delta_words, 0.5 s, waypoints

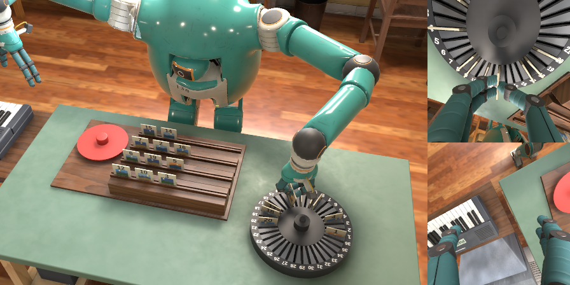R -587 847 1141, 0 100 0, 80 0 -60, 126, tips 0 -75 146, 12 74 147, -12 74 147. L 212 954 769, -1 97 23, -97 5 -24, 0, tips 0 5 144, 12 -8 146, -12 -8 145. Base. Camera 1039, 0 71 70, 100 0 0

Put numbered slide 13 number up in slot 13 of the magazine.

R right 0i500500500m500500500 L left 1 down 21 away 8 tipnear 11 tipright 3 open 1t500471479i500524487m500524487 B500500500
